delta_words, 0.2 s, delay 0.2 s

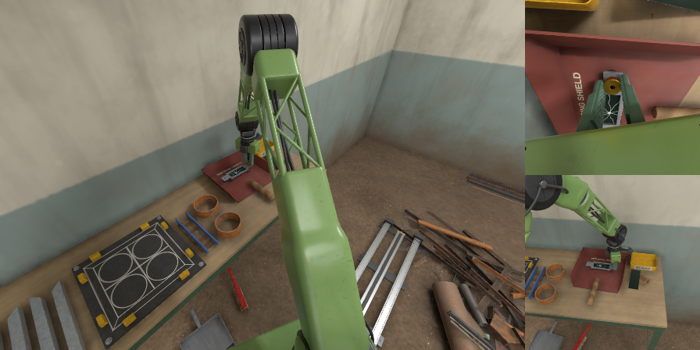R -71 675 904, 0 100 0, 88 0 -47, 25. Base. Camera 1523, 0 64 77, 100 0 0

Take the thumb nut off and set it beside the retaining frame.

R down 1 ccw 29 close 6 B500500500
